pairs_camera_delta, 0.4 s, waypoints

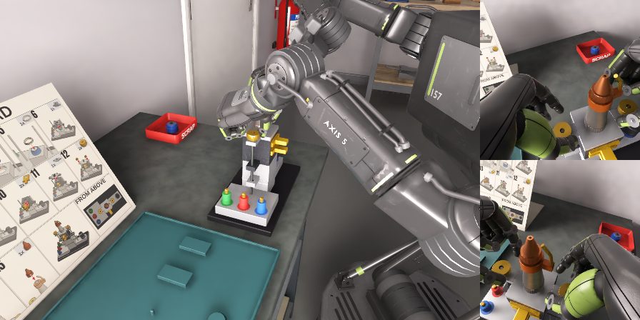R 49 -99 763, -17 98 9, -93 -20 30, 18, tips 15 24 124, 16 70 126, 6 43 74, -10 40 66, -22 40 59. L 16 -58 698, 17 51 84, 93 20 -30, 22, tips 18 -19 125, 15 -70 126, 7 -44 74, -10 -40 66, -21 -39 60. Base. Camera 507, 1 -85 -53

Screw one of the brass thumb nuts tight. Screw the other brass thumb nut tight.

R: position x=-1 y=+1 z=-1 rotation rx=+0.0 ry=+0.0 rz=-0.1 grip=+1 thumb thumb_x=+0 thumb_y=+0 thumb_z=+0 index index_x=+0 index_y=+0 index_z=+0 middle middle_x=+0 middle_y=+0 middle_z=+0 ring ring_x=+0 ring_y=+0 ring_z=+0 little little_x=+0 little_y=+0 little_z=+0 | L: position x=-14 y=+12 z=-16 rotation rx=+0.0 ry=-0.2 rz=+0.0 grip=-7 thumb thumb_x=-6 thumb_y=-8 thumb_z=-2 index index_x=+0 index_y=+0 index_z=+0 middle middle_x=+0 middle_y=+0 middle_z=-1 ring ring_x=+0 ring_y=+0 ring_z=+0 little little_x=+0 little_y=+0 little_z=+0 | base forward=+0 left=+0 turn_left=+0.0
